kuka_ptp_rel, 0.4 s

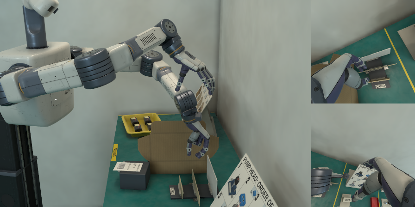R joints 105 13 -85 81 -111 87 -112, 625 22 471, 0 0 -100, 100 0 0, 96, tips 15 -12 123, 21 106 124, 4 106 125, -13 107 122, -28 104 102. L joints 84 28 -102 81 69 -74 93, 610 136 171, -28 -19 -94, -78 -52 34, 26, tips 15 -27 124, 24 -68 125, 6 -67 125, -10 -40 66, -21 -39 60. Torso joints 816. Base. Camera 826 -1271 846, -24 92 -31, 97 25 -2

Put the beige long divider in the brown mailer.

R: PTP_REL {A1 -0.08, A2 0.16, A3 -0.01, A4 0.09, A5 -0.03, A6 -0.09, A7 -0.03}
L: PTP_REL {A1 -5.34, A2 -3.76, A3 -7.78, A4 1.86, A5 -24.83, A6 9.13, A7 6.43}
L: GRIP(25.5)
